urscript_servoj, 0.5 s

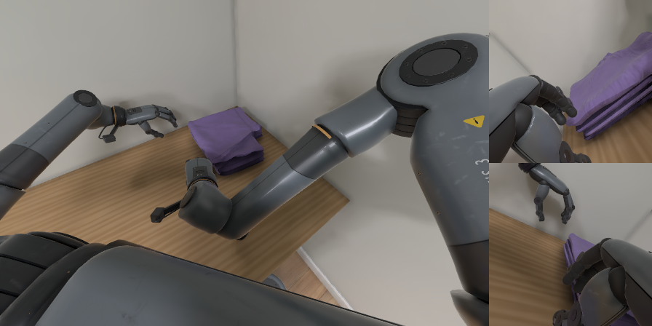R joints 110 15 -106 126 26 -74 135, 345 224 94, 23 25 -94, 85 41 32, 34, tips 17 21 124, 26 72 125, 6 72 125, -15 73 121. L joints -13 73 18 102 120 -51 -55, 528 431 102, 35 -27 -90, -65 62 -44, 51, tips 17 -13 124, 27 -81 125, 6 -81 125, -16 -80 121. Torso joints 551. Base. Head 14 52. Camera 121 19 519, 60 15 -79, 24 -97 0
servoj([1.9205, 0.2634, -1.8560, 2.1939, 0.4611, -1.2930, 2.3543]) # right
rq_move(164) # right
set_thumb([0.017, 0.021, 0.124]) # right
set_index([0.026, 0.072, 0.125]) # right
set_middle([0.006, 0.072, 0.125]) # right
set_ring([-0.015, 0.073, 0.121]) # right
servoj([-0.2305, 1.2705, 0.3125, 1.7801, 2.1030, -0.8932, -0.9635]) # left
rq_move(119) # left
set_thumb([0.017, -0.013, 0.124]) # left
set_index([0.027, -0.081, 0.125]) # left
set_middle([0.006, -0.081, 0.125]) # left
set_ring([-0.016, -0.080, 0.121]) # left
set_torso([0.551])
set_base([0.000, 0.000, 0.0000])
set_head([0.2437, 0.9086])

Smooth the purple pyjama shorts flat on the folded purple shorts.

servoj([1.9193, 0.2621, -1.8580, 2.1926, 0.4590, -1.2928, 2.3555]) # right
set_middle([0.006, 0.072, 0.124]) # right
set_ring([-0.015, 0.073, 0.120]) # right
servoj([0.3379, 1.4149, -0.2210, 1.6610, 1.8844, -1.0201, -0.6284]) # left
rq_move(170) # left
set_thumb([0.017, -0.024, 0.123]) # left
set_index([0.025, -0.071, 0.125]) # left
set_middle([0.006, -0.070, 0.125]) # left
set_ring([-0.014, -0.069, 0.121]) # left
set_torso([0.552])
set_base([0.000, 0.000, -0.0020])
set_head([0.2453, 0.9086])
